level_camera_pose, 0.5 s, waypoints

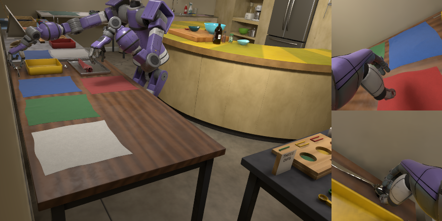R -887 499 1614, -4 100 -2, -86 -5 -51, 22, tips 15 28 124, 24 65 125, 6 65 126, -10 40 66. L -348 386 1455, -1 100 0, 65 0 76, 45, tips 15 -16 124, 24 -76 125, 7 -77 125, -10 -41 66. Base. Camera 1409, 3 41 91, 100 -8 0
R278625654496600498414495449022t500500500i500500500m500500500r500500500 L413597614499600500565500576045t500500500i500500500m500500500r500500500 B500500500

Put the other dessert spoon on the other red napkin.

R278626654496600498414495449022m500500501r500500501 Lr500500499
